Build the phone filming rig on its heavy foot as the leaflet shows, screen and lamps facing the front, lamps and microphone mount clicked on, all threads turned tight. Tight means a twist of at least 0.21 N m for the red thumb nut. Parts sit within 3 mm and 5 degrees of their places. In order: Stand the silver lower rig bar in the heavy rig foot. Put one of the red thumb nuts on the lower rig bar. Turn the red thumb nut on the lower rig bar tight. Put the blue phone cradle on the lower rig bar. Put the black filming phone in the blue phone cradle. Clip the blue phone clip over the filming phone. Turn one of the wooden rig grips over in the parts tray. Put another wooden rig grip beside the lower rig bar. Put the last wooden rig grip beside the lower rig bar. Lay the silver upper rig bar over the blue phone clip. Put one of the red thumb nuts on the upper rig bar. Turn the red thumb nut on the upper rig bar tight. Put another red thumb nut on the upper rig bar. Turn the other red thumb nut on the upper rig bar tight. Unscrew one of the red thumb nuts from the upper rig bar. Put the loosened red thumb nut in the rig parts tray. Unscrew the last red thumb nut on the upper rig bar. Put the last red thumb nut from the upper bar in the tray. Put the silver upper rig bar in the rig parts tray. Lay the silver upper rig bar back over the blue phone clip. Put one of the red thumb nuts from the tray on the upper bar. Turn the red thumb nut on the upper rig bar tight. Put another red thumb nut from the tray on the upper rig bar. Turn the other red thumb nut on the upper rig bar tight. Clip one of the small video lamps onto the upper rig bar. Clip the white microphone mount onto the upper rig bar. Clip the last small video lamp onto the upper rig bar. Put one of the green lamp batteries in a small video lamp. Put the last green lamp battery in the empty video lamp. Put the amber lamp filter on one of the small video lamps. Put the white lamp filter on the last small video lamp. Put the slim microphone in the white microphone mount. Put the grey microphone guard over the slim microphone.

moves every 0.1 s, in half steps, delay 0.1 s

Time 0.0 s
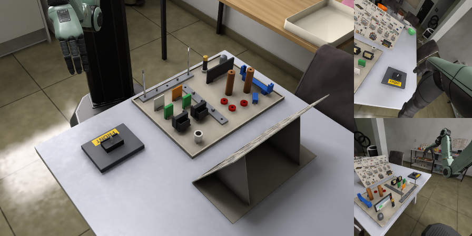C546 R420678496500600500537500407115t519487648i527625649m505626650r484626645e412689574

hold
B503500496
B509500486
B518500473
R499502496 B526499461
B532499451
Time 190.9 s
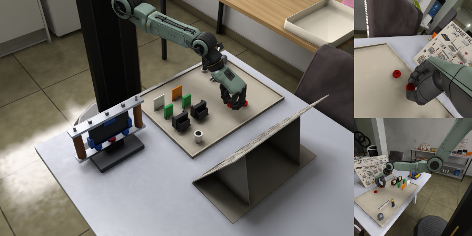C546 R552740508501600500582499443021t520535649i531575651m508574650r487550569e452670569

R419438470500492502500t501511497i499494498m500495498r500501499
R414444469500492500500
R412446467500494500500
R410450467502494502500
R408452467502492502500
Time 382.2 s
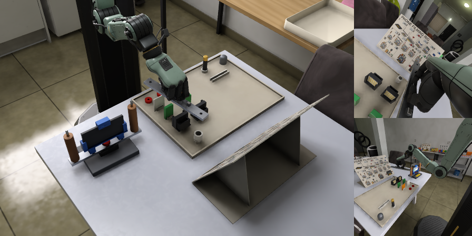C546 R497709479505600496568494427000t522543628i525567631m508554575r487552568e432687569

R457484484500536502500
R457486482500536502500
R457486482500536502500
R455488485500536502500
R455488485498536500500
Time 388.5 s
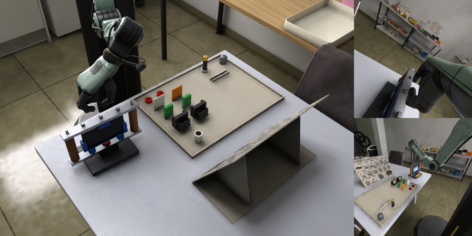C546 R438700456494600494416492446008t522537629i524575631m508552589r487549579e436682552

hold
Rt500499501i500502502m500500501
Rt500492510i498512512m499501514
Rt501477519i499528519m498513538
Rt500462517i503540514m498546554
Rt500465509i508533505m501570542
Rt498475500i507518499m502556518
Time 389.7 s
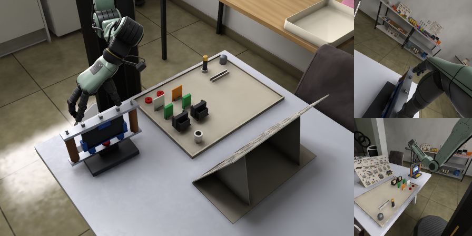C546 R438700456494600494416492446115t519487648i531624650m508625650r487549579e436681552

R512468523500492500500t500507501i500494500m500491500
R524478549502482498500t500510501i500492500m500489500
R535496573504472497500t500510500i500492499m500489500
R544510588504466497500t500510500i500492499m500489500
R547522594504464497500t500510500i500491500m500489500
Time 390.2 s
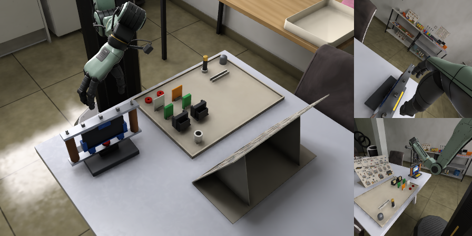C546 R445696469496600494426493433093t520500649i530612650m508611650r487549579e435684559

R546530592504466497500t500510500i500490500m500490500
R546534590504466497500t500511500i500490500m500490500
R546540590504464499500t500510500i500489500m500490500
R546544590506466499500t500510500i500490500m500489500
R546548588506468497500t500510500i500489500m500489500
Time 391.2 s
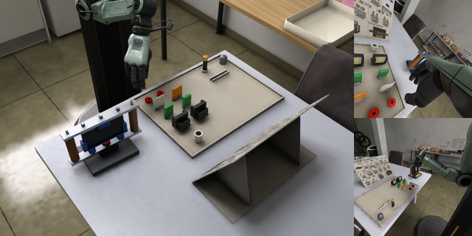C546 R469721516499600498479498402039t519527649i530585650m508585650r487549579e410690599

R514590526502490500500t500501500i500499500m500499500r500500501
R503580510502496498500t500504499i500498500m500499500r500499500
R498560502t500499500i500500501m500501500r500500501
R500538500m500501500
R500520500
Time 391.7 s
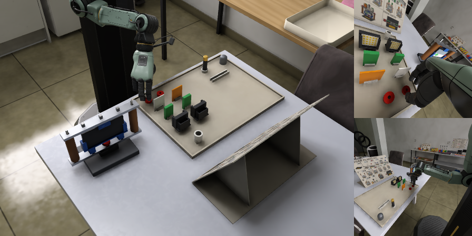C546 R472741521499600500486500401036t520529648i530584650m508584649r487548580e404688603

hold
Ri500500499
hold
R500502500
R500514498
R500524498
R500524500
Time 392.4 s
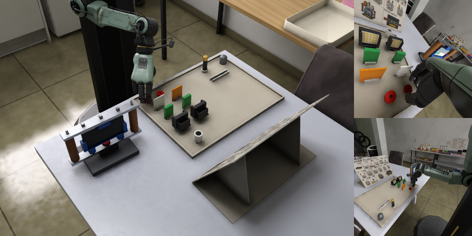C546 R472744521500600500485500401037t519528648i530584650m508584649r487548580e403688603

R500518500
hold
R500502500
hold
hold
Rt500501500m500499500
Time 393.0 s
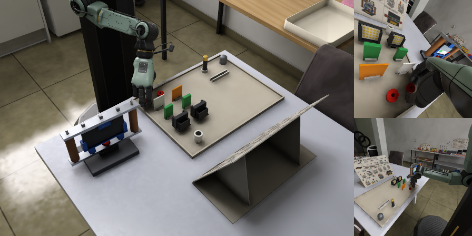C546 R472748521500600500485500401037t519528648i530584650m508584649r487548580e403688603

Rt500504500i500496500m500496500
hold
Rt500504500i500496500m500496500
Rt500503500i500496500m500496500
Rt500503500i500496500m500496500
Rt500503500i500496500m500496500
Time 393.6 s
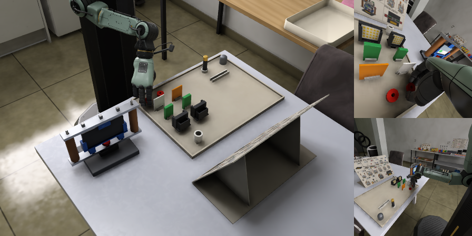C546 R472748521500600500485500401026t520533648i530578650m508578649r487548580e403688603

Rt500504500i500496500m500496500
Rt500499500i500501500m500499500
Rt500503499i500499499r500500499
Rt500507498i499497499m500498499r500500497
Rt501509498m500497499r500500496
Rr500500496
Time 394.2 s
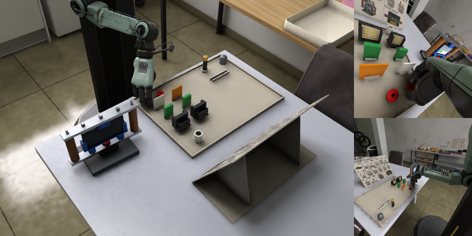C546 R472748521500600500485500401022t520535648i530576650m508576650r487548578e403688603

Ri500496499m500496498r500500497
Ri500495499r500500497
Rt500508498r500500497
Rm500496499r500501497
Rr500501497
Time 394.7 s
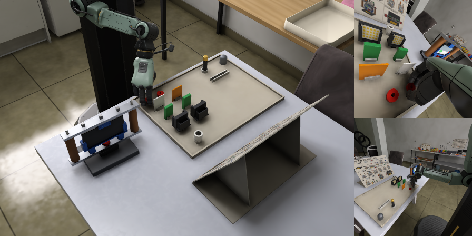C546 R472748521500600500485500401021t520536648i531576650m508575649r487549573e403688603

R500490500t501509498r500501497e498488502
R500474500r500501497e498472502
R500460500e498460502
R500454500r500501498e498458502
R500456500e498458502
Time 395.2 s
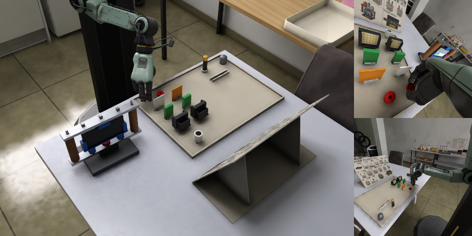C546 R472741521500600500485500401021t520536648i531576650m508576650r487550568e403683603

R500466500e498462502
R500484500e498478502
hold
hold
hold
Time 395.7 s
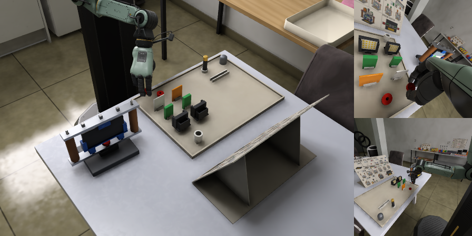C546 R472735521500600500485500401021t520536648i531576650m508576650r487551567e403675603

hold
R499478496
R498456488500498500500
R493438469500496498500
R490428449500492500500
R488424435500484500500
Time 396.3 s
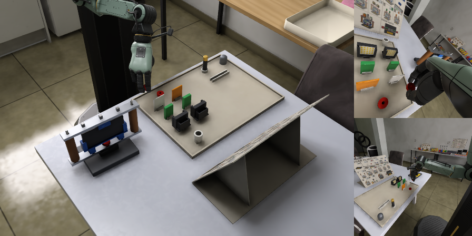C546 R471727517501600500487500401021t520536648i531576650m508576650r487551567e405676604

R485428427500474500500
R485438429500468500500
R488450437498464502500
R490458447498462502500
R489464453498464500500
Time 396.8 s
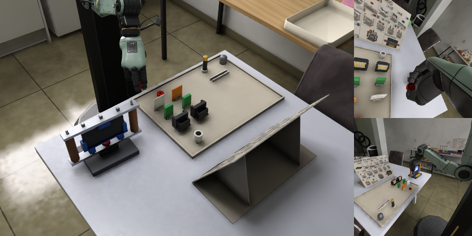C546 R468709499500600501513501401021t520536648i531576650m508576650r487551567e416677598

R489470457498464500500
R492474461498464500500
R492478463500464500500
R493482465500462500500
R493484467500462500500
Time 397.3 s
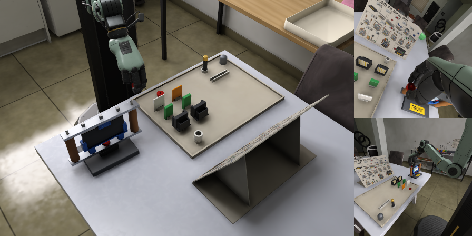C546 R465701487500600500547500412021t520536648i531576650m508576650r487551567e422678586

R493484469500464500500
R494486471500464500500
R494490473500464500500
R494492473500464500500
R496496472500464500500
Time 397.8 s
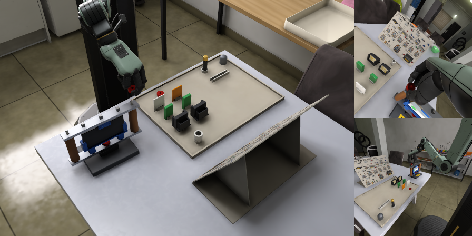C546 R463697479500600500575500434021t520536648i531576650m508576650r487551567e424676572

R496502476500468500500
R495508483502474500500
R498514488502482500500t502508498i499495498m500495498r500501500
R499518494500490500500
R500512498
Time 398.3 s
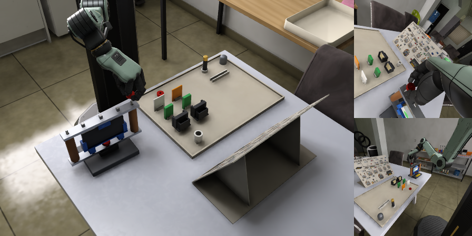C546 R462698473500600501590500457021t520536648i531576650m508575650r487551567e424673560

hold
hold
R500506502498500500500
R500512502496500501500
R500514502
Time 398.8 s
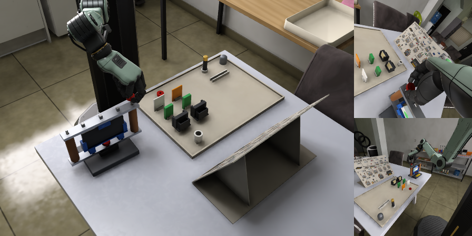C546 R462700473500600500591500459021t521536648i531576649m508575649r487552567e424673561

R500514502
R500516500
R500516500
hold
R500502500
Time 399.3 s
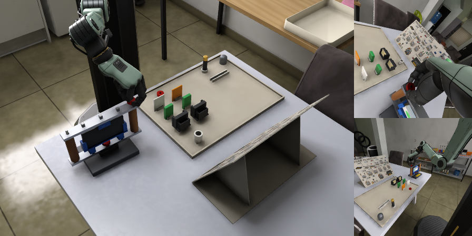C546 R462705473500600499591500459021t521536648i531576649m508575649r487552567e423674563

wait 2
Rt500504499i499498500m500498499
Rt500499500i500499500m500499500
Ri500501500m500501500
hold
Rt500499500i500501500m500501500
Ri500501500m500502500
Rt500495500i500505500m500506500r500500501
Rt500492500i500511500m500512500r500498505
Rt499489500i500512500m500513500r500499506
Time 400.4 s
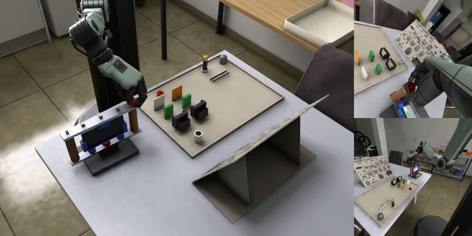C546 R462705473500600499591500459030t520531648i531581650m508581649r487552568e423674563

Rm500508500r500499506
Rr500499506
Rr500498505
R508500497r500499504
R523502490502500502500
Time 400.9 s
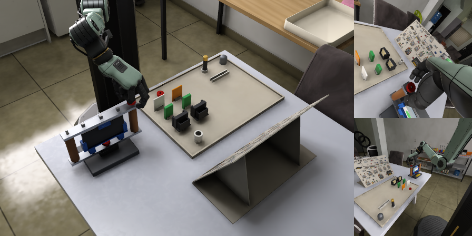C546 R462705473500600499591500459050t519522648i531591650m508591649r487549578e423674563

R532502495
R529500508
R524500513
R528500508500498498500t502505500
R530500497t502508500
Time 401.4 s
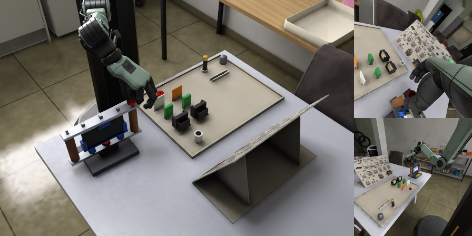C546 R469705474499600500591501459056t519516649i531591650m508591649r487549579e425674562

R528500484t501509500
R520498473t499511499
R507498469t495510499
R495498468t492507499
R481500470t490501500
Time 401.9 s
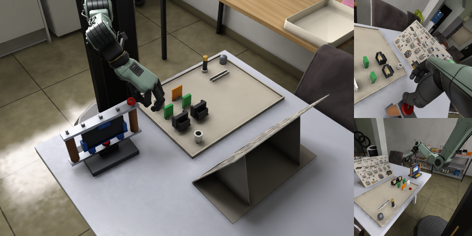C546 R475705469499600500591501459044t526528648i531591650m508591649r487549579e427672558

R473502480t491496500
R469502493t493492500
R468502505500500500500t496489501
R472502516t499488501
R482500525t502489501
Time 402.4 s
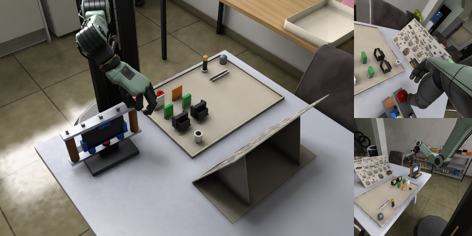C546 R468705466500600500591500459045t513527647i531591650m508591649r487549579e426671555

R490500530t505491501
R503500530t507495501
R514502526t507499501
R523502517t505501501
R527500506t504504500
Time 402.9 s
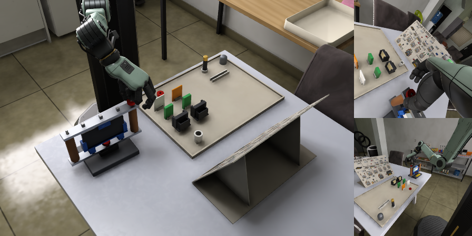C546 R468705473500600500591500459056t519515649i531591650m508591649r487549579e425673561

R528500496t502505500
R524500484t500507500
R516498475t498509500
R507498469t495509499
R497500466t492509499
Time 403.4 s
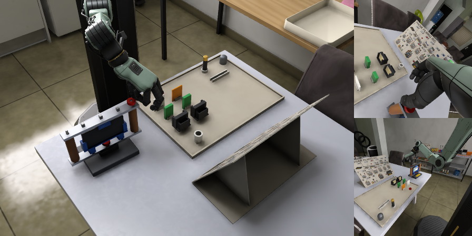C546 R474705471499600500591501459054t528518650i531591650m508591649r487549579e427673559

R483500468
R472500476t487500499
R466500489t488494500
R466502503t491490501
R470502517t495488501
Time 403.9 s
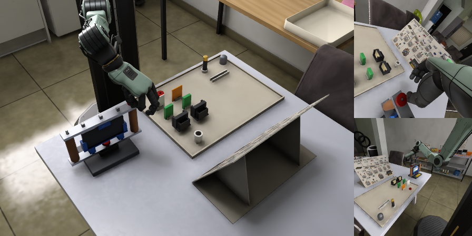C546 R470705465500600500591500459040t515532647i531591650m508591649r487549579e427671555

R480502525t500488501
R492502529t504490501
R504500528t506494501
R514500524t506498501
R521502517t505501500
